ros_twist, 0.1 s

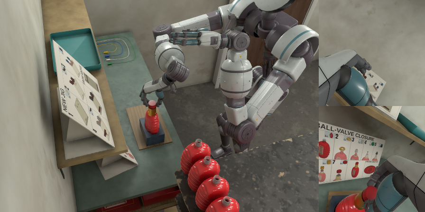R 736 -26 1074, 0 0 -100, 76 -65 0, 34, tips 22 29 153, 34 83 154, 9 84 154. L 634 23 1491, 61 -78 -14, -77 -54 -35, 119, tips 21 14 152, 30 -130 154, 6 -130 154. Base. Camera 1239 911 2188, -34 -59 -73, -88 48 3

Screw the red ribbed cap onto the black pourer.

right_twist: {linear: {x: -0.002, y: -0.004, z: -0.005}, angular: {x: 0.04, y: -0.01, z: -1.08}}
right_gripper: {position: 0.019}
right_thumb: {thumb_x: 0.000, thumb_y: 0.000, thumb_z: 0.000}
right_index: {index_x: 0.000, index_y: 0.000, index_z: 0.000}
right_middle: {middle_x: 0.000, middle_y: 0.000, middle_z: 0.000}
left_twist: {linear: {x: 0.000, y: 0.000, z: 0.000}, angular: {x: 0.00, y: 0.00, z: 0.00}}
left_gripper: {position: 0.119}
left_thumb: {thumb_x: 0.000, thumb_y: 0.000, thumb_z: 0.000}
left_index: {index_x: 0.000, index_y: 0.000, index_z: 0.000}
left_middle: {middle_x: 0.000, middle_y: 0.000, middle_z: 0.000}
cmd_vel: {linear: {x: 0.000, y: 0.000}, angular: {z: 0.00}}
